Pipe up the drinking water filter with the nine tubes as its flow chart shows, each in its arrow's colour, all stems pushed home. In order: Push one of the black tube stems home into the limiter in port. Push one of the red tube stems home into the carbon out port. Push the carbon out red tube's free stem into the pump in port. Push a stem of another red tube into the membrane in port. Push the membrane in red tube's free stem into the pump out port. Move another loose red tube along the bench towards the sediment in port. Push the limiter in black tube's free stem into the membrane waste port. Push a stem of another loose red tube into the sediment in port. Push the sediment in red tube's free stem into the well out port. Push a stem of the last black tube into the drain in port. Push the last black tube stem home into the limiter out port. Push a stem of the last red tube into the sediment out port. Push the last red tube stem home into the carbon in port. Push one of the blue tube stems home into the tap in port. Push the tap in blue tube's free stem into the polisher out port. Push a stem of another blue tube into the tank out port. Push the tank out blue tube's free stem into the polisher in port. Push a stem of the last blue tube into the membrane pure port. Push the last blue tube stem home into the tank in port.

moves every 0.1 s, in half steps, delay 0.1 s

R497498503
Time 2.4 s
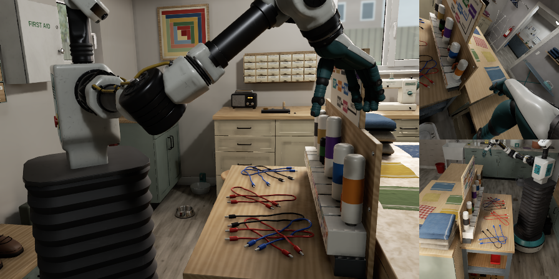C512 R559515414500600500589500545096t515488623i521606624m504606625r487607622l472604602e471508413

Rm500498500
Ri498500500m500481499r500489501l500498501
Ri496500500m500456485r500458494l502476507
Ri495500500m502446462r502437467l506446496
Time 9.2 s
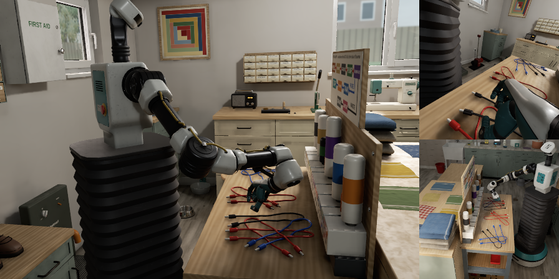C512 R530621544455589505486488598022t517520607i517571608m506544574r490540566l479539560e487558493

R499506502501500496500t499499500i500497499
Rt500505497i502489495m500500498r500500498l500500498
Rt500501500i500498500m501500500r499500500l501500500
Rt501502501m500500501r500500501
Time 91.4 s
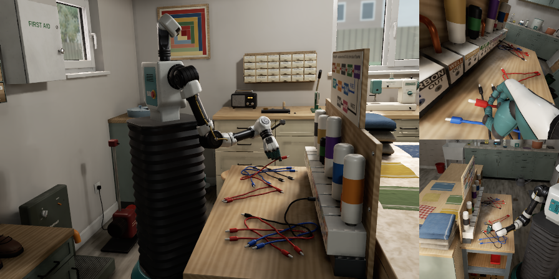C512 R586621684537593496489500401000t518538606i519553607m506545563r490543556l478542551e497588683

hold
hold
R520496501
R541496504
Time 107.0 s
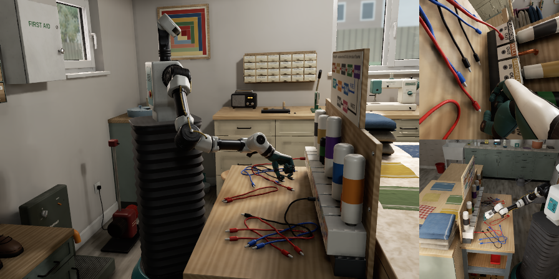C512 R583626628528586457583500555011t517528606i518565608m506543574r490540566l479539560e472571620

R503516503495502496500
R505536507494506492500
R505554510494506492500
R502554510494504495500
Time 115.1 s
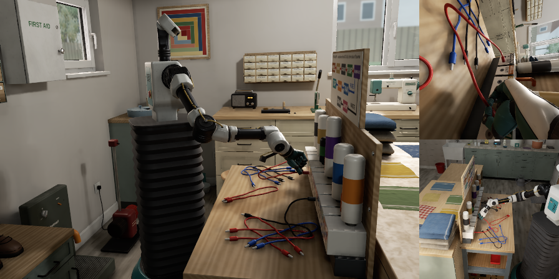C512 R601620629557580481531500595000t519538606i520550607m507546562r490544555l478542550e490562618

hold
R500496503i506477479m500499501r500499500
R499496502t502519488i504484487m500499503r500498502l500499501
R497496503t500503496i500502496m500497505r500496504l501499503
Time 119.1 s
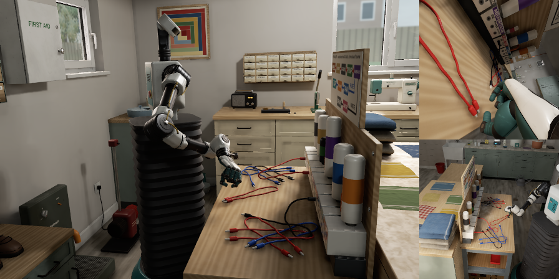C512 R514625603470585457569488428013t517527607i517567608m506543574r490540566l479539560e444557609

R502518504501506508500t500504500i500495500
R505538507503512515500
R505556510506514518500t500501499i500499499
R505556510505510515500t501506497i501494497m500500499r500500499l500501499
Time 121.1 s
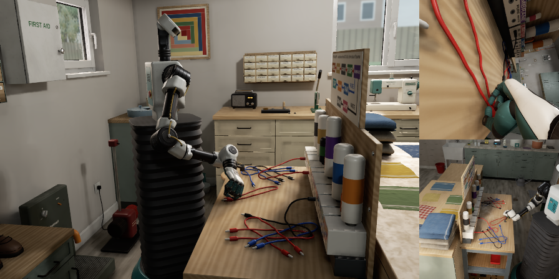C512 R515639605457582462563498422000t518537607i518557609m506543574r490540567l478539559e446573624

Rt500504500
hold
Rt500504500i500500501
Rt500504500
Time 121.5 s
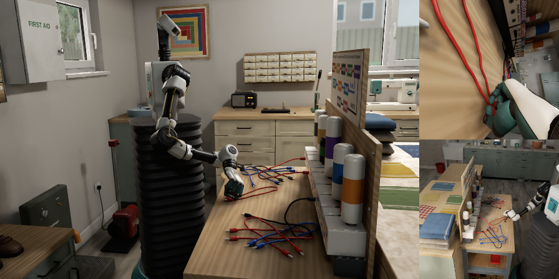C512 R515639605457582462563498422000t518540607i518558608m506543574r490540567l478539559e446573624

Rt500504500
Rt500504499
Rt501504496i501495497r500500499
Rt502515489i503484490m500500497r500500497l501500498
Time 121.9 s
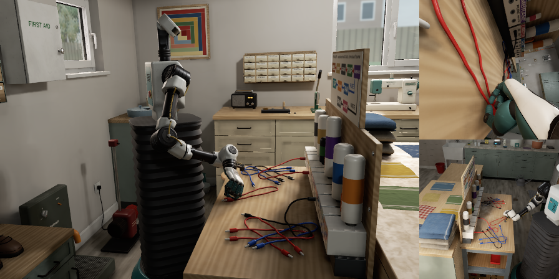C512 R515639605457582462563498422000t517542607i518559609m506543574r490540567l478539559e446573624

Rt504523481i505477483
Rt505526478i506475481m500500497r500500497l501501497
Rt505525479m500500497r500500497
Ri506475482m500500497r500500497l501500498
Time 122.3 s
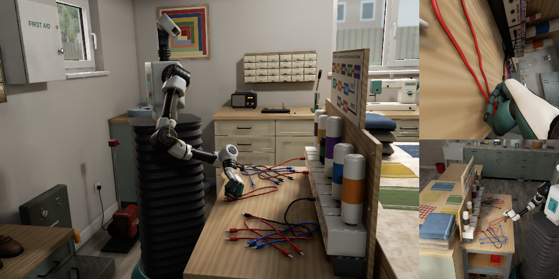C512 R515639605457582462563498422000t518543605i518558607m506543571r490540563l479540556e446573624

Rm500500497r500500497l500500498
Rm500500497r500500497l500500498
Rm500500497l500500498
Rm500500497r500501497l500501498
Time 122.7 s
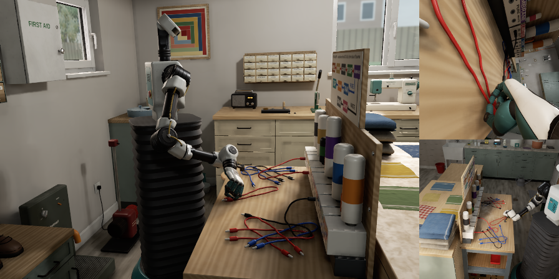C512 R515639605457582462563498422000t518543605i518558607m506543567r490540560l479540554e446573624

Rm500500497l500501498
Rm500501498
R499498502r500501499l500501499
R497478503m500501499
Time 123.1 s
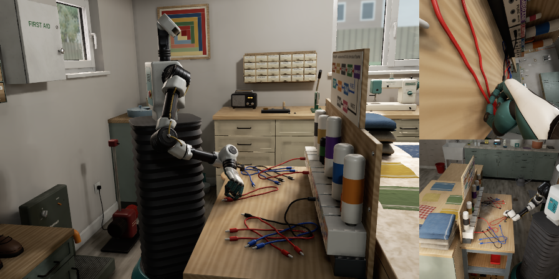C512 R515639605457582462563498422000t518543605i518558607m506544564r490541557l478541552e446573624

R502458504500498500500r499501499
R518442507500484500500t505523481i506476483r499501499
R539442510500468500500t504520485i505480487m500501498l500501499
R561454515502450501500t503516489i504483490r500501498l500501498
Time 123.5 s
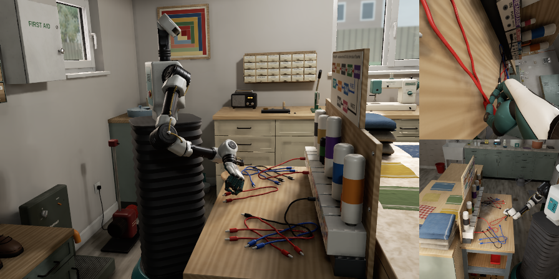C512 R517632605459582460567498426000t518543606i518558607m506545563r490542556l478542551e446569619

R574468515502438501500t502512492i503487493
R579478518502432501500r500502499
R579482518500432500500t502515490i503485491m500500501r500501500l500499501
R579484518501432498500t503518487i504483489r500501501
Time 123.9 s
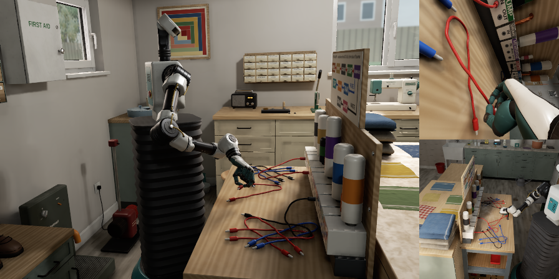C512 R531626607477582448591499458000t518542606i518558607m506546561r490543554l478543549e449563612

R578486516503434500500t503520485i504480487r500500501
R572488517502438501500t504522483i505478485
R566488515502444501500t505524480i506476482l501500500
R553492511503454500500t505525479
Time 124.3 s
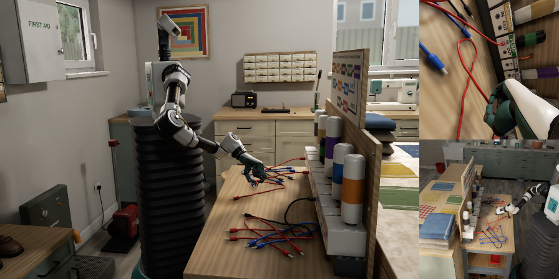C512 R546624610500582443600500499000t518543606i518557607m506546562r490543556l478542551e455552604

R542492509503464500500
R525494508t504522483i505478485
R510496506500492500500t503519487i504482488m500500499r500501498l500501499
Rt502515490i503485491m500500498
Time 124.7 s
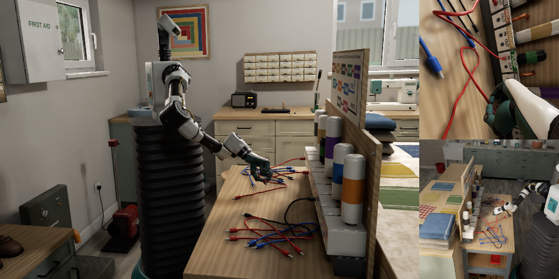C512 R553623611511583445598500519000t518543606i518557607m506546562r490543556l478542550e462543599

Rt502512492i503488493m500500499r500500499
Rm500500501r500500501l500499501
hold
Rt502513492
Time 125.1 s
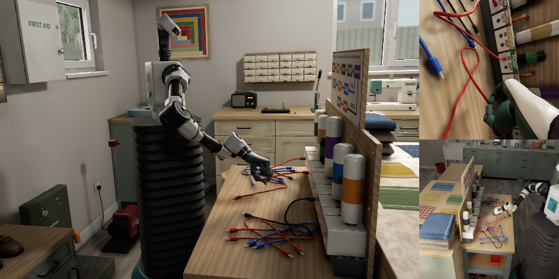C512 R553623611511583445598500520000t518542606i518557607m506546562r490544555l478542550e462544600

R504498501
Rr500499500l501500500
hold
hold
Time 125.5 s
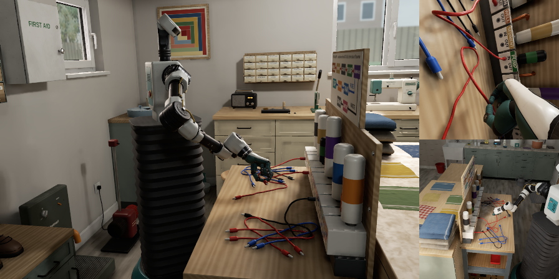C512 R554623611511583445598500520000t518542606i518557607m506546562r490543556l478542550e462544600

hold
B500499500
B499498500
B498497500
Rm500499501 B496496500
B496494500
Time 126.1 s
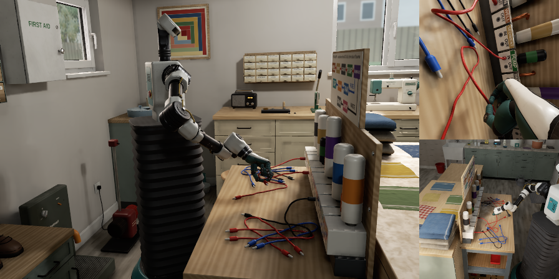C512 R554623610511583445598500520000t518542606i518557607m506546562r490543556l478542550e461544599

B495493499
B495492499
B494492500
B494491500
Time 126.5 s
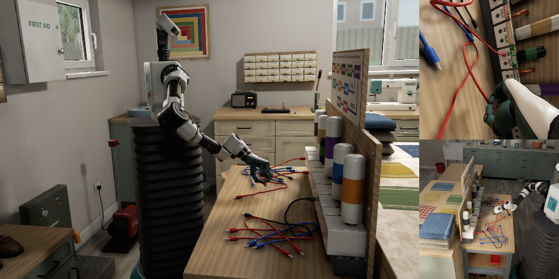C512 R552623606511583445598500519000t518542606i518557607m506545563r490543555l478542550e460544596

B494491500
B494491499
B494492500
B494492500
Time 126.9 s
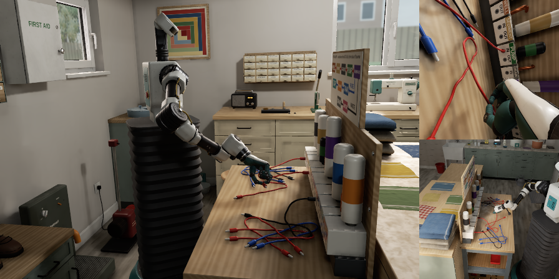C512 R551623602511583445598500519000t518542606i518557607m506545563r490543555l478542550e459544592

B495493500
B496494499
B496495499
B497496500
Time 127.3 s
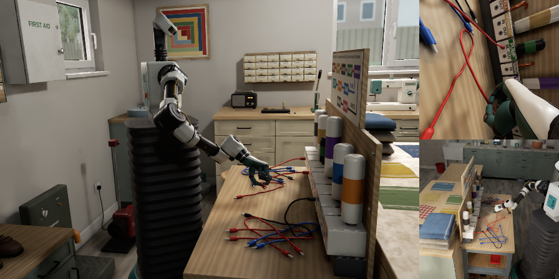C512 R550623599511583445598500519000t518542606i518557607m506545563r490543555l478542550e458544588

B498497500
hold
hold
B499498500
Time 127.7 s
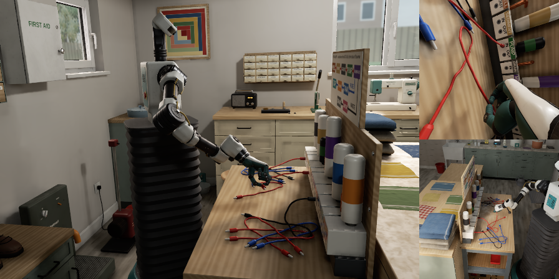C512 R549623597511583445598500519000t518542606i518557607m506545563r490543555l478542550e457544587

B498497500
R502498501 B497495500
B496494500
B495492500
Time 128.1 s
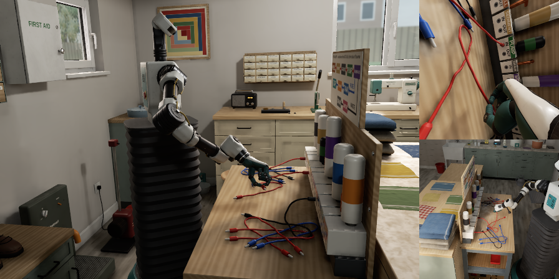C512 R549623596511583445598500519000t518542606i518557607m506545563r490543555l478542550e457545585

B494492500
B494492499
B494492499
B494491500
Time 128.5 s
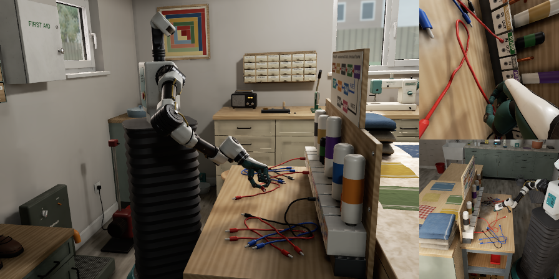C512 R548623591511583445598500519000t518542606i518557607m506545563r490543556l478542550e455545581

B494491500
B495492500
B495493499
B496494500
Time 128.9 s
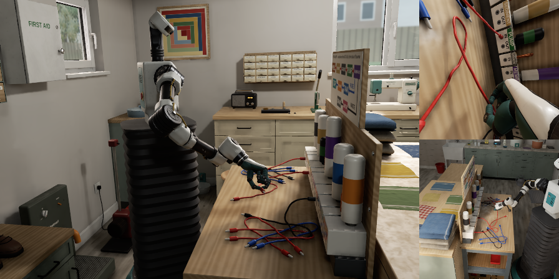C512 R547623588511583445598500519000t518542606i518557607m506545563r490543555l478542550e455545578

B497496500
B498497500
hold
hold
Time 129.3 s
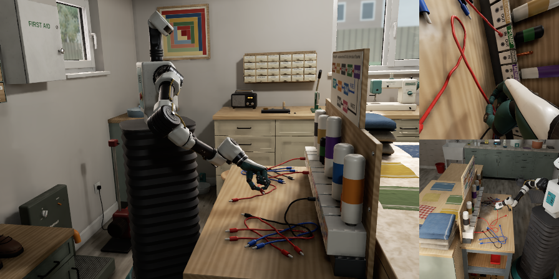C512 R546623586511583445598500519000t518542606i518557607m506545563r490543555l478542550e454545575

hold
hold
R515496505499492510500
R530496508499482520500
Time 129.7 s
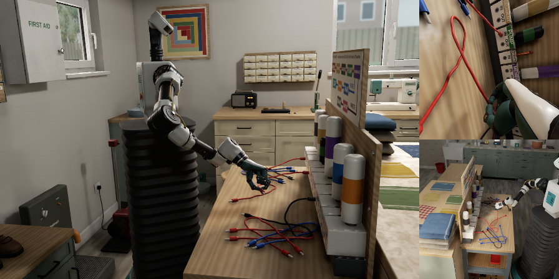C512 R546623586511583445598500519000t518542606i518557607m506545563r490543555l478542550e454545575

R549492510498472530500
R556494511499464536500
R562492513499456536500t502514491i503486492
R565492516500452531500t503517488i504484490
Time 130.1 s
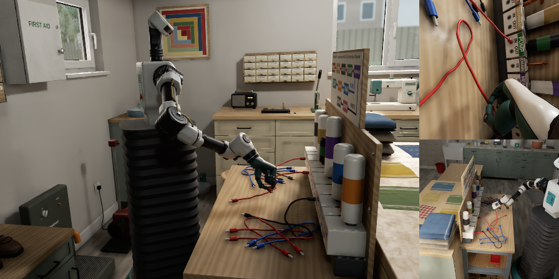C512 R555623587505584446591519537000t518542606i518557607m506545563r490543555l478542550e460547576

R567492517506444521500t503519486i504482488
R569492517511438512500t504522484i505480486
R564492515514436496500t504524481i505478483
R561492515514438486500t505525479i506476481
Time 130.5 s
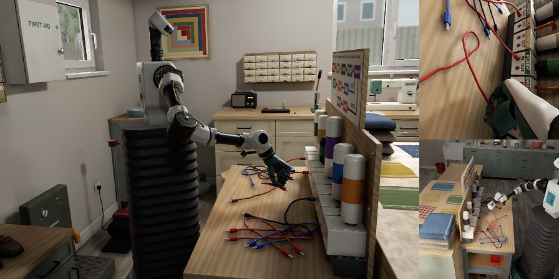C512 R568622590513587452568527568000t518543606i518558607m506545563r490543555l478542550e470552581

R553492511517444477500t505525479
R549492510516448475500
R540492508515458476500
R532494509513468479500
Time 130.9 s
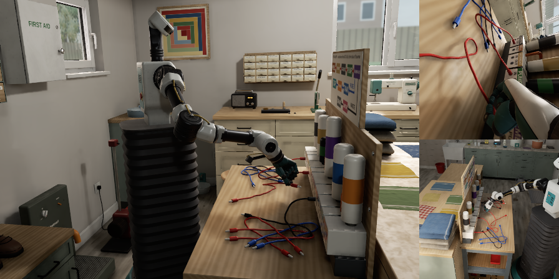C512 R580621593539587471542511590000t518543606i518558607m506545563r490543555l478542550e475551582

R522496508511476483500t504522482i505478484m500501499
R515496507509482489500t503519486i504481488m500501498r499501499l500501499
R509494505505490494500t502515490i503485491m500501498r499501498
R505494504503496497500t502512492i503488493r500501499
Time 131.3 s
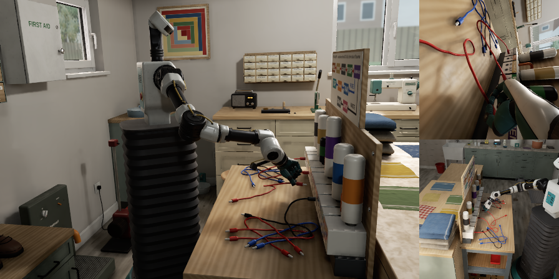C512 R585620594551584484529501596000t518543606i519558607m506546561r490544555l478543550e479551583

Rm500500501
Rm500499501r500500501l501499501
R497498503
hold
hold
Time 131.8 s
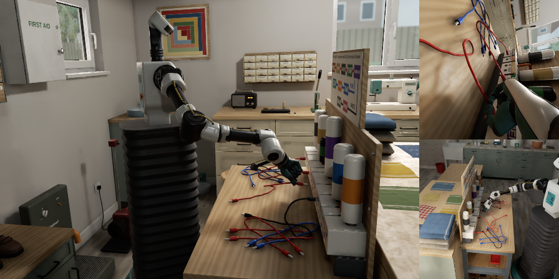C512 R585620594552584485528500596000t518542606i518557607m506545562r490544555l478542550e480552584

R495496503m500500501
hold
hold
hold
R499496486498490499500
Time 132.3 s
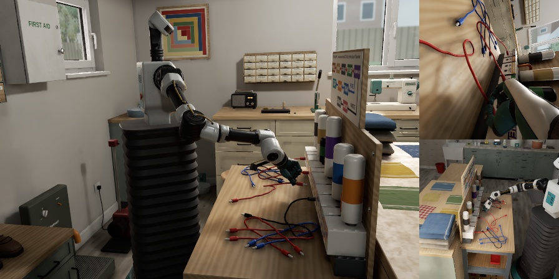C512 R585620594552584485528500596000t518542606i518557607m506545563r490544555l478542550e480551583

R501494472498480496500
R507492464498476496500
R513492472500480497500
R514496486500488497500
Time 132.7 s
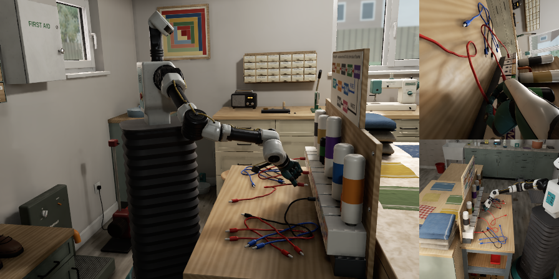C512 R585620590555583489519500598000t518542606i518557607m506545563r490544555l478542550e483550584

R512496495
R510496501
R511494499
hold
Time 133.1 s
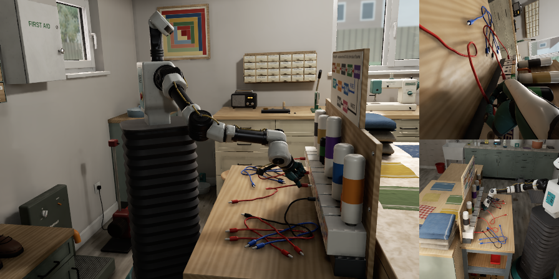C512 R588620588557582492513500599000t518542606i518557607m506545563r490544555l478542550e487552588

hold
Rt502515490i503485491
hold
hold
R502496501t503519486i504482488
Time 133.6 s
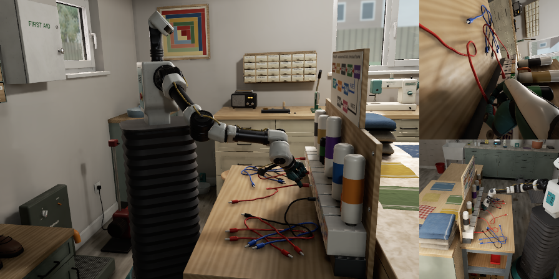C512 R589620588557582492514500599000t518542606i519557607m506545563r490544555l478542550e489553589

R504496501t503521484i504480486
R510496501500500497500t504524482i505478484
R513494500500500494500t505525479i506476481
R518494500498500493500i506476482
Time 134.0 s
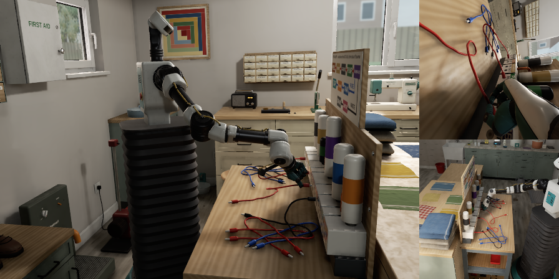C512 R590620587557582492513500599000t518543605i519557607m506545563r490544555l478542550e489553590

R523492498t505525480
R523494498
R528490498500500497500
R530490499
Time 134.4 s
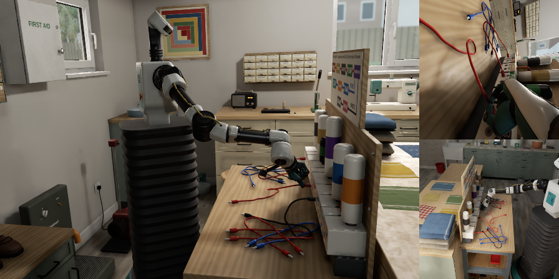C512 R591620587559581492513500599000t518543604i519557606m506545563r490544555l478542550e491554591

R531490500
Rt504525482i505476484
R527490499
R516492503
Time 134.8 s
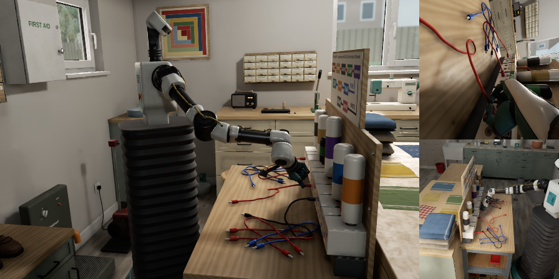C512 R592620587559581493513500599000t519543604i519557605m506545563r490544555l478542550e494554593

R505496504
R503496505
hold
hold
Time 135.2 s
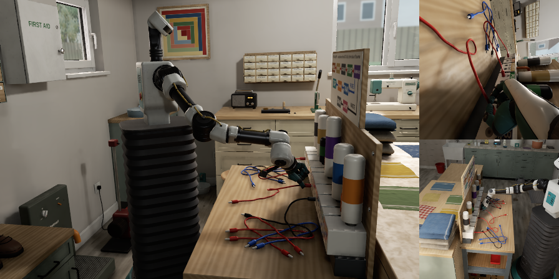C512 R591620587559580492513500599000t518543605i519557606m506545563r490544555l478542550e492554591

hold
R509492505
R513490503
R523490501
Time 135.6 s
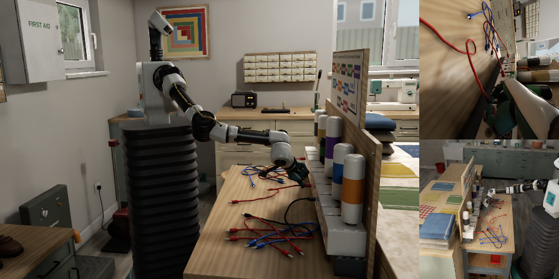C512 R591620587560580492513500599000t518543605i519557607m506545563r490544555l478542550e491554591

R531488500
R536488501
R531490500
R528488498
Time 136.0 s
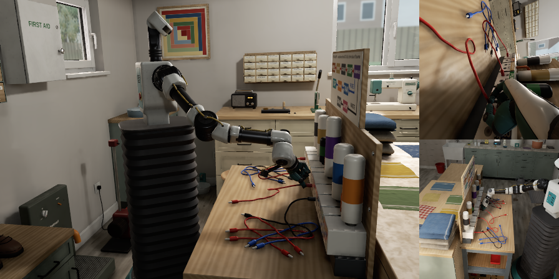C512 R593620587559581493513500599000t519543604i519557606m506545563r490544555l478542550e494554594

R527486496
R528484498
R527484502
R529484503
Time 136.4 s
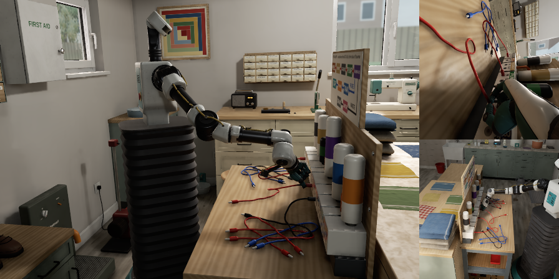C512 R593620587559581493513500599000t519543604i519557605m506545563r490544555l478542550e495554594

R529486506
R529490503
R528492501
hold
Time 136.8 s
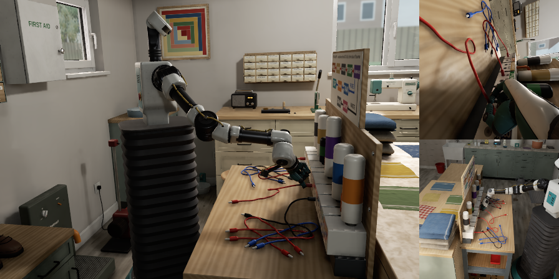C512 R593620587559581492513500599000t519543604i519557605m506545563r490544555l478542550e495555594

R526488501
R512490502
R497492503
R496494505
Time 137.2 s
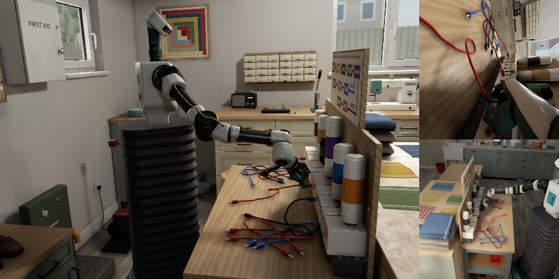C512 R593620587559580492513500599000t519543604i519557606m506545563r490544555l478542550e495555594

hold
R499494504
hold
Rt504525480
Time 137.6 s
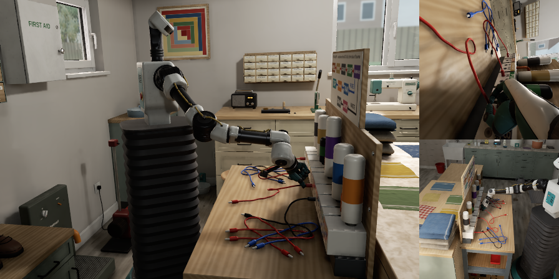C512 R592620587560580492513500599000t518543605i519557607m506545563r490544555l478542550e491554591

Ri506476482
Rt504522482i505478484m500500501r500499501l500500501
Rt501509493i502489493m500499505r500499502l501498502
R497494503t500491499i500504499m500498508r500498505l501498504
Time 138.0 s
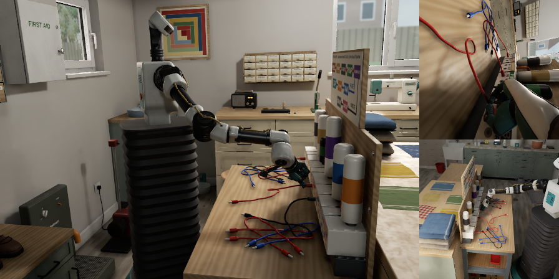C512 R592620587560580492513500599000t518543605i519557607m506545564r490543556l478542551e491554591

Rt499485502i499509501m500499506r500498506l501498505
R493490502t499483503i499511502l500499504
R493480502t499490502i499507501m500500502
R492468503t500498499i500502500m500500504r500500502l500500502
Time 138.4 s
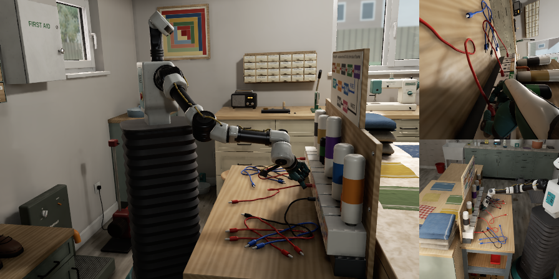C512 R592619587560580492513500599013t517527607i518566608m506544570r490541562l478539556e491554591

R495458503t500501499i500499500r500500502
R484462507499498504500r500500502l501500502
R468470510501496511500r500500502
R441486513501490524500l500500502
